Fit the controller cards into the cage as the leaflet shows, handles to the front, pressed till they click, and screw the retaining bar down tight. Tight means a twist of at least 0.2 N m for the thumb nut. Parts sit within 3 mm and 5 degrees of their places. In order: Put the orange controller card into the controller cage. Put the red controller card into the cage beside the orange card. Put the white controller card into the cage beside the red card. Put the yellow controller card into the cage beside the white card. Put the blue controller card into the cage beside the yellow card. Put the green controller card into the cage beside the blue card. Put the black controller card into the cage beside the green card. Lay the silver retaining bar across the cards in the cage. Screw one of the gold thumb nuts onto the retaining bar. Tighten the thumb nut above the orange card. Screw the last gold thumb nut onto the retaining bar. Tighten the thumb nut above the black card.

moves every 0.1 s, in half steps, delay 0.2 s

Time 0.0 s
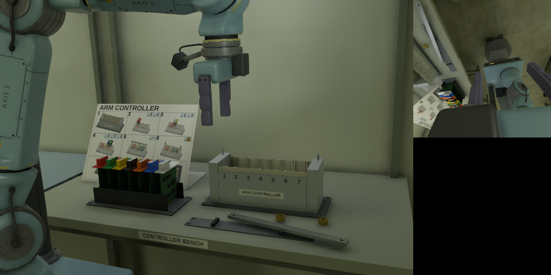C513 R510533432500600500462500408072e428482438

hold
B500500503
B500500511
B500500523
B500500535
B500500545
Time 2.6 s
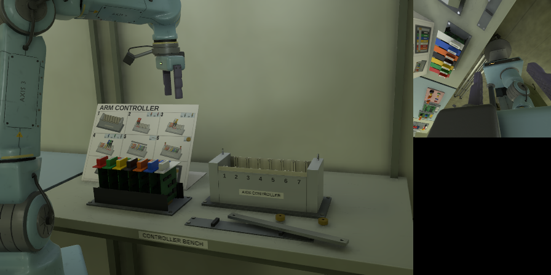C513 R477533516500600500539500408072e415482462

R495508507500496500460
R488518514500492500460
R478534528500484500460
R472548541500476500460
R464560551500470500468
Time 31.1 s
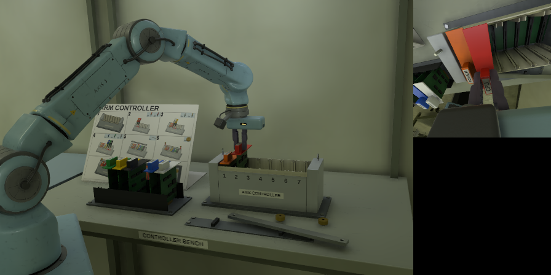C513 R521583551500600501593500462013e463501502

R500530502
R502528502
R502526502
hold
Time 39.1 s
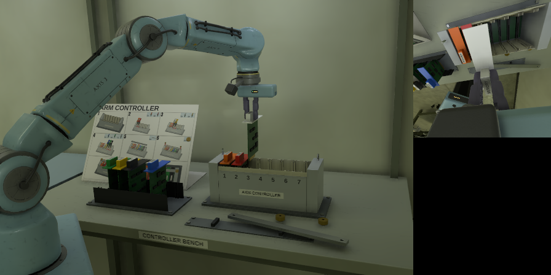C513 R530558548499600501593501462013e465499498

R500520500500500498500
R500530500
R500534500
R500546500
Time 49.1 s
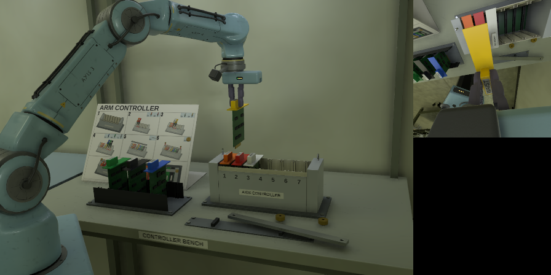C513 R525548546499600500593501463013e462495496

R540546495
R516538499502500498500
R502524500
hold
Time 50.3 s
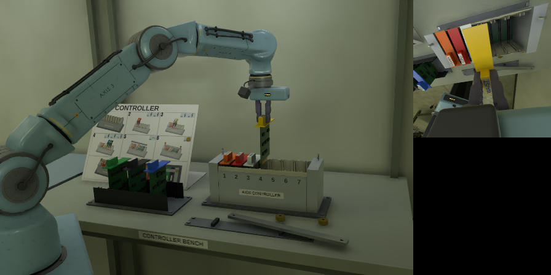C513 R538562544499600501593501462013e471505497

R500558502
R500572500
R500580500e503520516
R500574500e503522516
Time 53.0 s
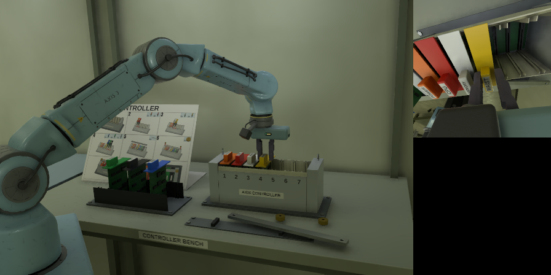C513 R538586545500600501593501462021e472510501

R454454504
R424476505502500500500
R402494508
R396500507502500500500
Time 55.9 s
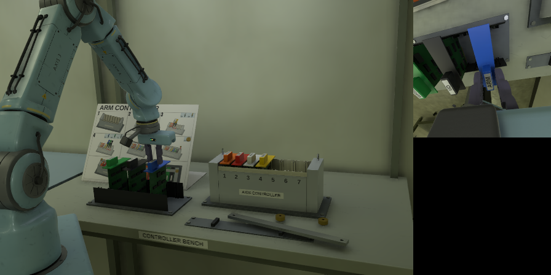C513 R458589550502600508593501462021e426478498

hold
R500500500
R500498500500500500479
hold
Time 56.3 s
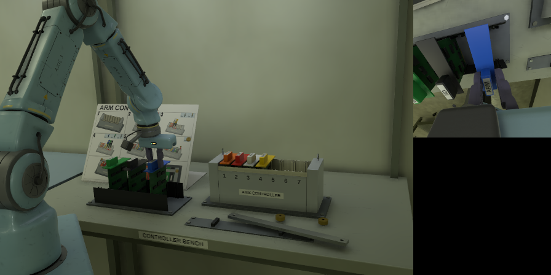C513 R458590550502600508593501463020e427478499

R500500500
hold
hold
hold
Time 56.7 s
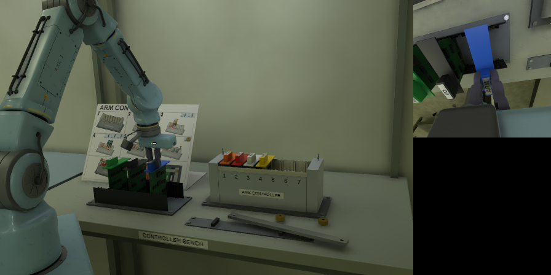C513 R458590550502600508593501463013e427478499

R500494500
R500484500
R500466500
R500446500
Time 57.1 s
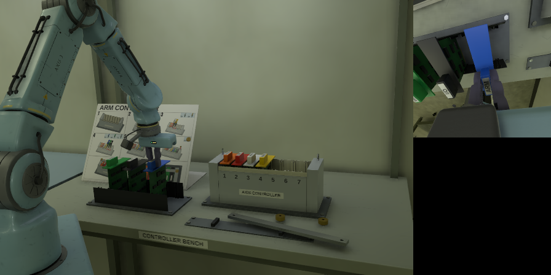C513 R458589550502600508593501462013e426478498

R498426500500500498500
R498412500
R498402500e474470456
R502398498e476472455
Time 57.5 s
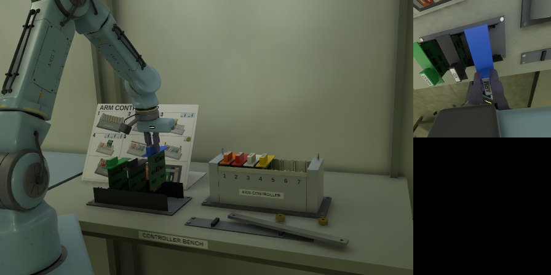C513 R457573550503600508593500463013e422472490

R512406498500500500500
R536418498
R564442495
R588472491
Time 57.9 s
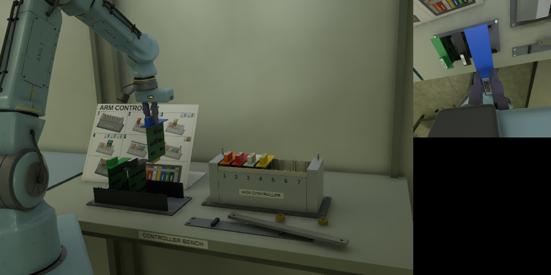C513 R461553550503600508593500462013e420467482

R602492489
R606496489
R604496489
R602496491
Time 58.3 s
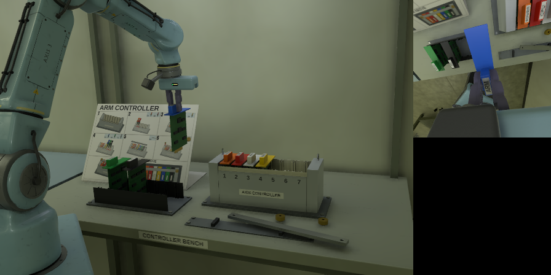C513 R482549548503600508593500463013e429471485

R602496491
R604496489
R604496489
R602498491
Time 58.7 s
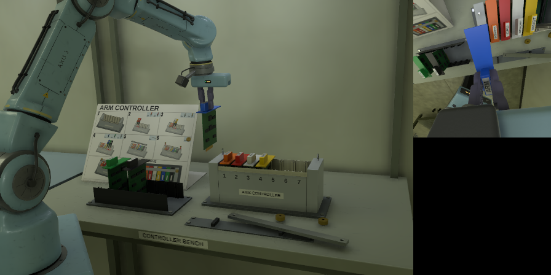C513 R504548545503600508593500463013e442477489

R602498491
R604496489
R600496489502500498500
R590500491
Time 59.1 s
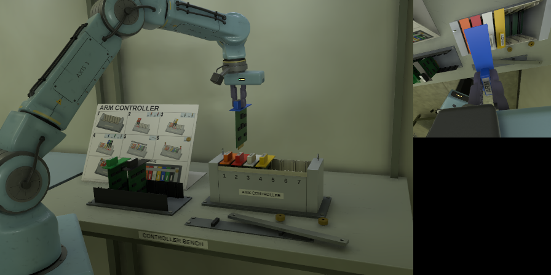C513 R527547543503600508593501463013e458489492

R580508493
R562530494
R538550496500502502500
R516544499
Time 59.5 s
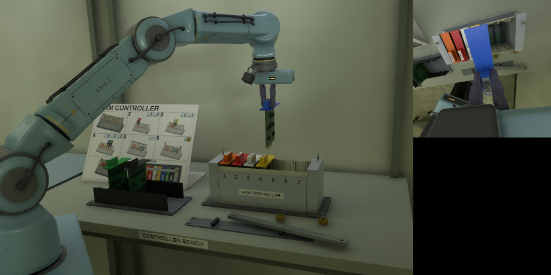C513 R544550541503600509593500463013e473503493

R504530501
R498514500
hold
hold
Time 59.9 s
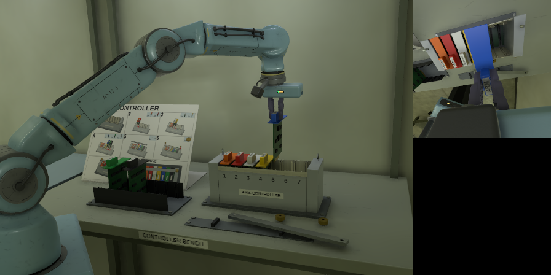C513 R546558541503600509593501462013e475506494

R500500500
R500508500
R502518502
R502528502
R500536500
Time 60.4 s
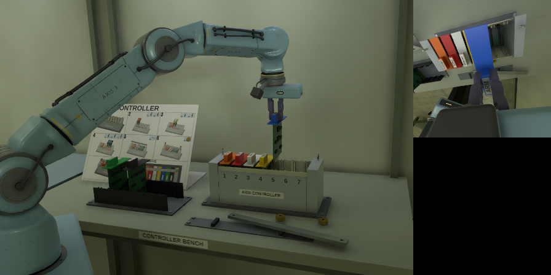C513 R546559541503600509593501462013e475506494

R500548500e496506511
R500558502
R500572502
R500578500500498500500
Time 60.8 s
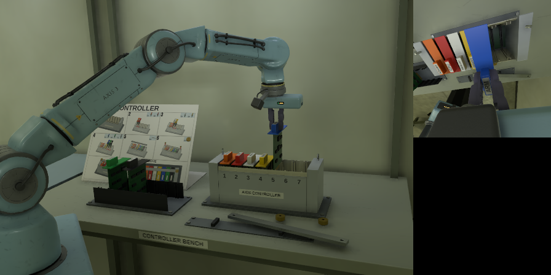C513 R547570541503600509593501462013e475508496

R500574500
R500560500
R500548500
R502540500
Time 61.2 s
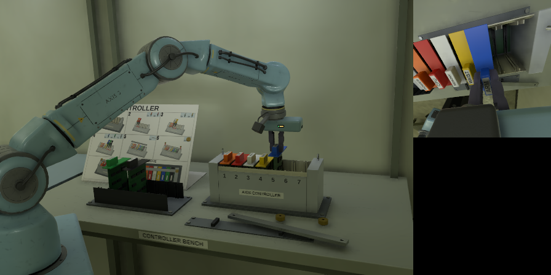C513 R546583541503600509593501463013e476512497

R500530500
R500528500500500500500
R502524500
hold
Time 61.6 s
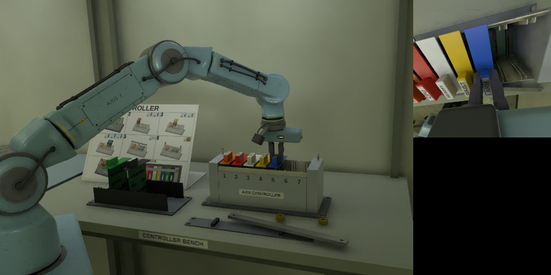C513 R546589541503600509593500463013e477513498

R502524500
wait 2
R502518500
R502510500
R502502500
R502496500
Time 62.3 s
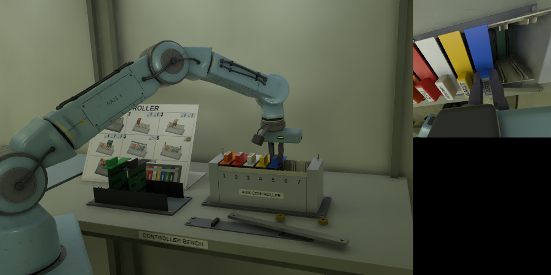C513 R546589541503600509593500463013e477513497

R502494500
hold
hold
R500494500500500500510
R500494500500500500508
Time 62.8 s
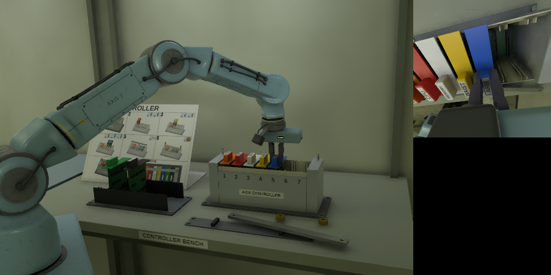C513 R546589541503600509593501463013e477513497

R502496500
hold
R500494500
R498482500
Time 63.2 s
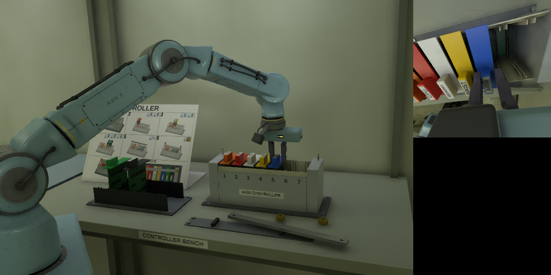C513 R546588541503600509593501463021e477513497

R488464502
R470450505
R443456512502500500500
R414478516504500499500
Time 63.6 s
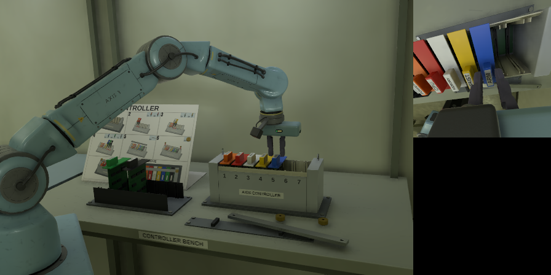C513 R543581542503600509593500463021e474507497

R396494519504500499500
R392500520504500499500
R393500518504500499500e428448504
R391500518504500499500
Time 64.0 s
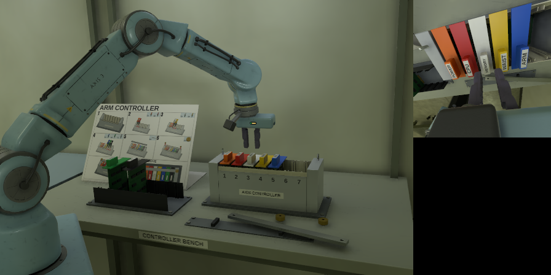C513 R523578546504599512593501463021e459493496

R392500520
R394500520504500499500
R392500520504500499500
R392498520504500499500
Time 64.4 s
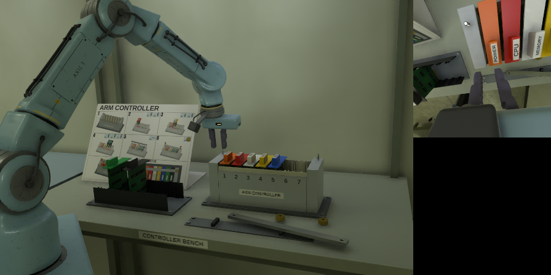C513 R499578550505599515593501462021e444483496

R392500520504500499500
R393500518504500499500
R394500520
R392500520504500497500
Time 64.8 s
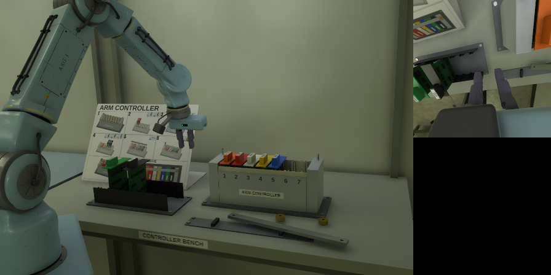C513 R476578554506598518592501462021e431477494

R392500520504500497500
R391498518504500499500
R394500520504500499500
R392500520504500499500e435494499
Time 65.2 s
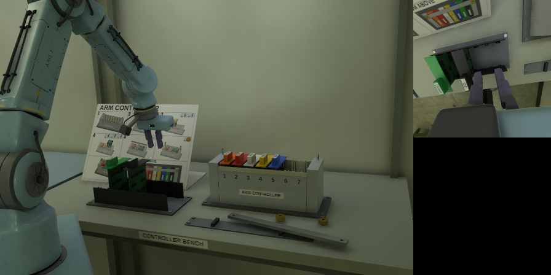C513 R452577558508597521592501462021e418473493

R398500519504500499500e437496500
R405500516e443498499
R429506512502500500500
R459516507
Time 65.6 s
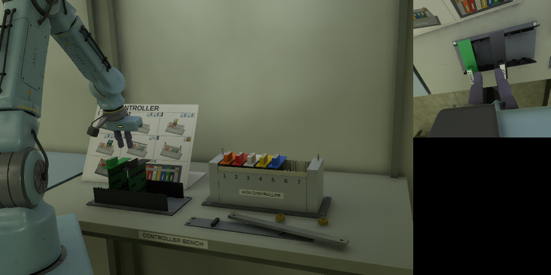C513 R429577563509597523592501462021e404472493

R483516505
hold
hold
hold
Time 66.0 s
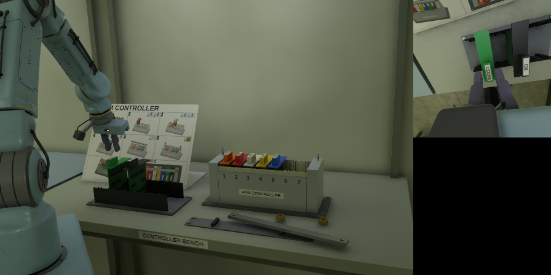C513 R423580564509597524592501462021e401473495

hold
R500512498502498500500
R500524498
R502534500
R502536502
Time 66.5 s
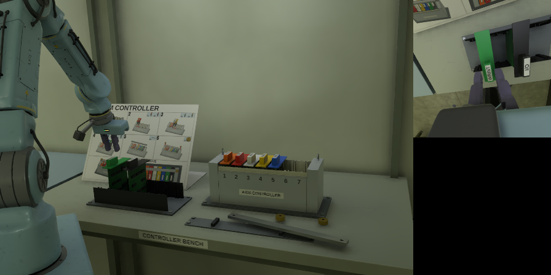C513 R424581563509596525593501463021e402474496

R504534499
R504526497
R502514498
hold
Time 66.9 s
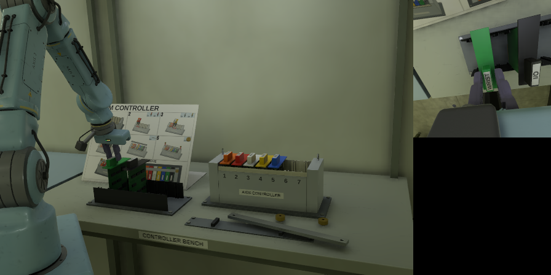C513 R424589563509596525593501463021e403477500

hold
R500500500500500500479
hold
hold
hold
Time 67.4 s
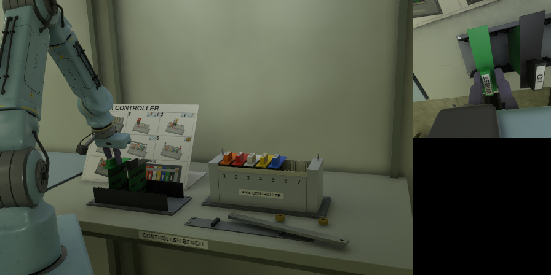C513 R424590563509596525593501463018e403477500

hold
hold
R500496500
R500486500
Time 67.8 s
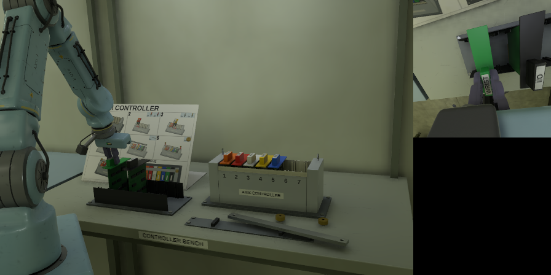C513 R424590563509596525593501463013e403477500

R500472500
R498452500500500498500
R498432500
R498414500
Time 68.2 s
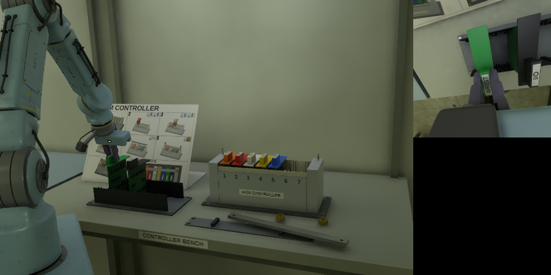C513 R424586563509596525593501463013e402475497

R500400500
R502394500
R508396499
R535416492
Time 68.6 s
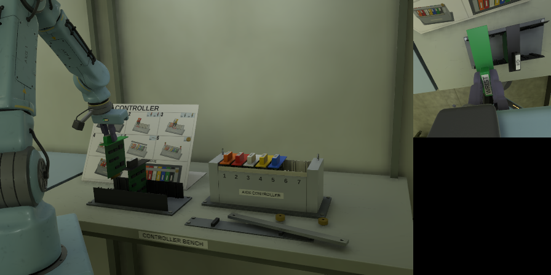C513 R424566563509596525593500463013e401468485

R565440487
R590468483
R600490481e529502503
R604498481
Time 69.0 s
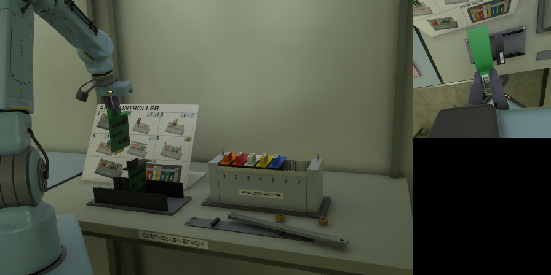C513 R434549561509596525593501463013e406465478

R606498480
R608498480
R608500478
R606498478
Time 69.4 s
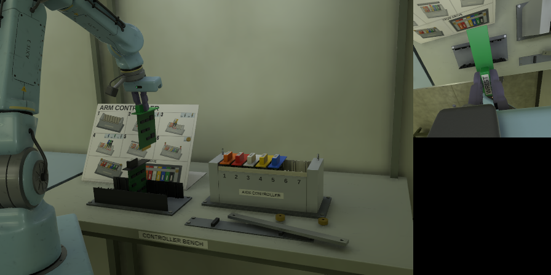C513 R457549557509597525593501463013e414466481

R604498479
R606496480
R606498480
R608498480
